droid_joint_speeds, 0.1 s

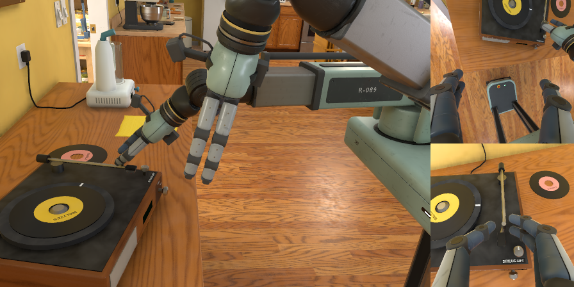R joints -11 90 112 -21 -50 121, 741 -108 137, 69 -15 -71, -21 -98 0, 22, tips 0 -20 145, 12 19 147, -12 20 147. L joints 9 116 120 18 -106 77, 577 181 314, 20 -28 -94, -20 -95 24, 126, tips 0 75 145, 12 -74 147, -12 -74 147. Torso joints 702. Camera 619 679 532, -9 -90 -42, -100 8 5

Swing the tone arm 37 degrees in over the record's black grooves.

[-0.07, 0.00, 0.018, -0.12, -0.06, 0.19, 0.91, 0.000, 0.000, 0.000, 0.000, 0.000, 0.000, 0.000, 0.000, 0.000, 0.20, 0.00, 0.002, 0.00, 0.00, -0.01, 0.00, 0.000, 0.000, 0.000, 0.000, 0.000, 0.000, 0.000, 0.000, 0.000, 0.000]
